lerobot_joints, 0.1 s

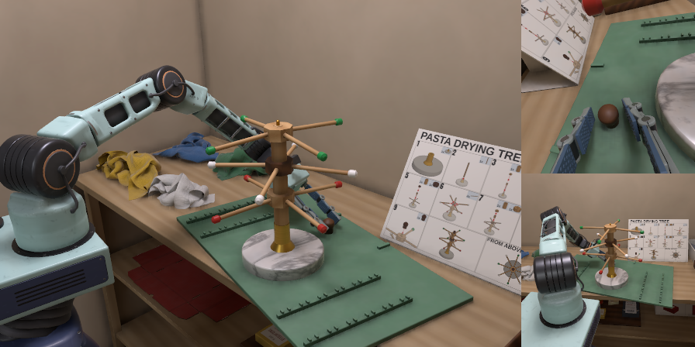R joints -28 76 -21 61 -39 56 121, 695 -21 45, 24 -76 -61, -96 -30 -1, 50. Torso joints 396. Base. Camera -132 -966 700, 51 77 -38, 82 -57 -5
{"j1.pos": -28.3, "j2.pos": 75.7, "j3.pos": -21.1, "j4.pos": 61.0, "j5.pos": -39.2, "j6.pos": 56.4, "j7.pos": 120.8, "grip.pos": 36, "t1.pos": 395.8, "forward.pos": 0.0, "left.pos": 0.0, "turn_left.pos": 0.0}

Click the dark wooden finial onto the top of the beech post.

{"j1.pos": -28.1, "j2.pos": 76.0, "j3.pos": -21.2, "j4.pos": 60.8, "j5.pos": -39.3, "j6.pos": 56.0, "j7.pos": 120.7, "grip.pos": 7, "t1.pos": 395.8, "forward.pos": 0.0, "left.pos": 0.0, "turn_left.pos": 0.0}
